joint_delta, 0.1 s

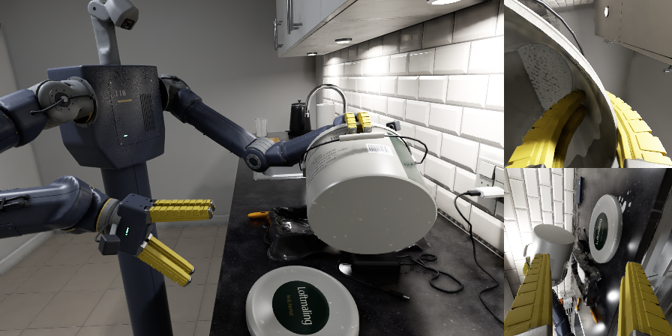R joints 12 74 -29 129 -163 32 129, 561 -346 126, 84 39 -38, -34 -16 -93, 110. L joints 55 0 -19 61 -99 69 3, 794 -88 281, 24 -97 11, -5 10 99, 2. Camera 877 -761 409, -43 86 -27, 90 43 -6

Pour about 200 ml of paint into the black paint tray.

R499500501501499500501500 L511499489503488494524498
